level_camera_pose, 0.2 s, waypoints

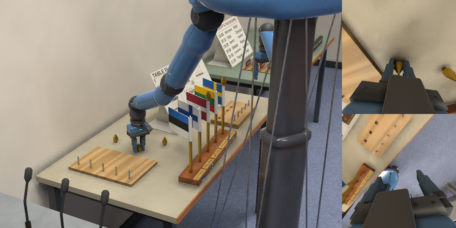R 452 832 2367, 0 100 0, 89 0 45, 94. L -157 1088 2088, 0 100 0, 89 0 45, 28. Base. Camera 1865, 0 40 92, 100 1 0
R613708842500600500589500545094 L461772772500600500589500545028 B500500500

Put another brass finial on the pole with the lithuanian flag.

L461772772500600500589500545000
